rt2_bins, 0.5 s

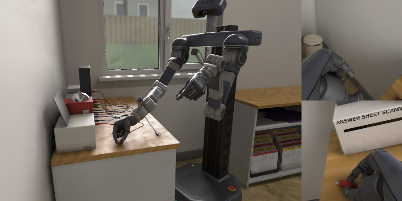R 710 79 778, 48 55 -68, 75 -66 0, 1, tips 15 35 124, 16 58 125, 6 44 67, -10 40 60, -21 40 54. L 526 267 995, 56 -47 -68, -65 -76 -1, 18, tips 15 -24 124, 15 -71 125, 6 -43 74, -10 -40 66, -21 -39 60. Base. Camera 1094 873 1175, -56 -80 -23, -82 58 0

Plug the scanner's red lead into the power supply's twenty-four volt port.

0 120 100 196 128 128 108 253 129 131 127 128 125 127 128 129 126 127 129 126 128 129 126 128 128 128 128 128 128 206 128 128 128 128 128 128 128 128 128 128 128 128 128 128 128 128 128 128
